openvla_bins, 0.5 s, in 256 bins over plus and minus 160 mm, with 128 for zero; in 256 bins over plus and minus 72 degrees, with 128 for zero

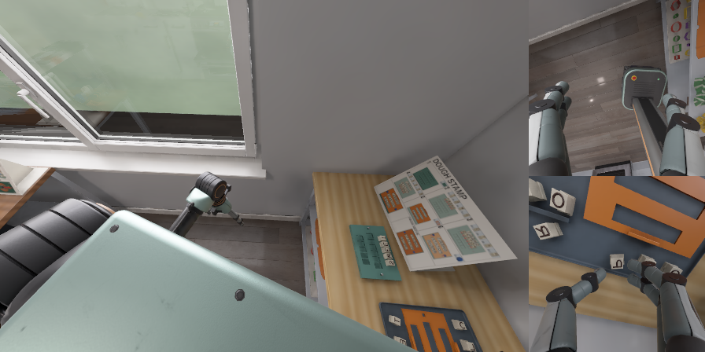R 703 594 523, 0 58 82, -28 -78 55, 30, tips 0 -24 146, 12 23 147, -12 23 146. L -162 167 729, 0 58 81, 92 32 -23, 126, tips 0 75 145, 12 -74 147, -12 -74 147. Base. Camera 844, 0 -58 -81

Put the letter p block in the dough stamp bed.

128 138 142 128 128 128 59 128 128 128 128 128 128 128 128 128 128 128 128 128 128 128 255 128 128 128 128 128 128 128 128 128 128 128 128
